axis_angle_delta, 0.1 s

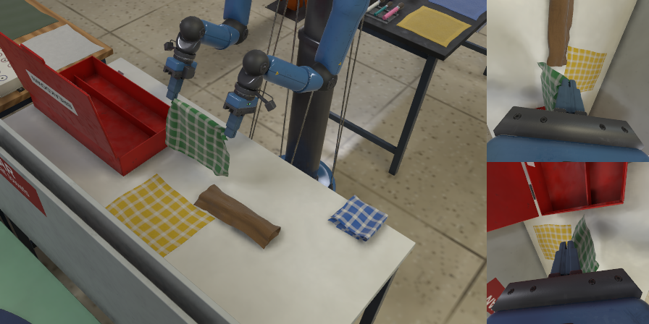R 532 -121 258, 46 0 -89, -89 0 -46, 2. L 532 136 259, 46 0 -89, 89 0 46, 2. Base. Camera 1357 899 1305, -53 -45 -72, -67 74 3

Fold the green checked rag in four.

right position: 0.8 0.7 1.1; rotation: -0.16 -0.99 0.00 1.0; gripper: 0.0
left position: 0.8 0.7 1.1; rotation: -0.22 -0.98 0.03 0.4; gripper: 0.0
base: 0.0 0.0 0.0
